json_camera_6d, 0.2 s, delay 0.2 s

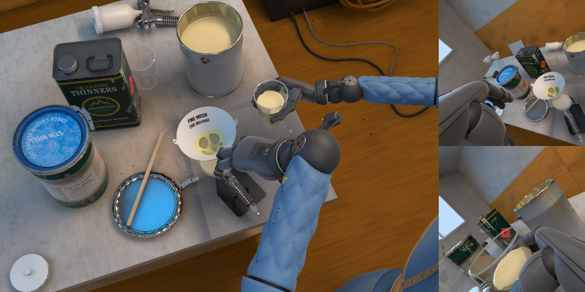R 116 -95 1509, -76 65 -5, -61 -68 40, 51, tips 17 9 123, 26 78 124, 6 77 124, -15 78 121. L 70 46 1076, 7 46 89, 89 38 -26, 96, tips 17 13 122, 29 -106 123, 6 -107 125, -18 -107 121. Camera 1482, -6 -45 -89
{"right": {"position": [0.116, -0.095, 1.509], "rotation": [-0.225, -0.329, -0.917, -0.614, -0.683, 0.396], "gripper": 0.051, "thumb": [0.017, 0.009, 0.123], "index": [0.026, 0.078, 0.124], "middle": [0.006, 0.077, 0.124], "ring": [-0.015, 0.078, 0.121]}, "left": {"position": [0.070, 0.046, 1.076], "rotation": [0.452, -0.806, 0.381, 0.889, 0.376, -0.260], "gripper": 0.096, "thumb": [0.017, 0.013, 0.122], "index": [0.029, -0.106, 0.123], "middle": [0.006, -0.107, 0.125], "ring": [-0.018, -0.107, 0.121]}}

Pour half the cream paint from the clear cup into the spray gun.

{"right": {"position": [0.054, -0.146, 1.446], "rotation": [-0.220, -0.273, -0.937, -0.623, -0.700, 0.350], "gripper": 0.036, "thumb": [0.018, 0.024, 0.123], "index": [0.026, 0.069, 0.123], "middle": [0.006, 0.069, 0.123], "ring": [-0.016, 0.075, 0.120]}, "left": {"position": [0.069, 0.046, 1.076], "rotation": [0.452, -0.807, 0.381, 0.889, 0.377, -0.259], "gripper": 0.096, "thumb": [0.017, 0.013, 0.122], "index": [0.029, -0.106, 0.123], "middle": [0.006, -0.107, 0.125], "ring": [-0.018, -0.107, 0.121]}}
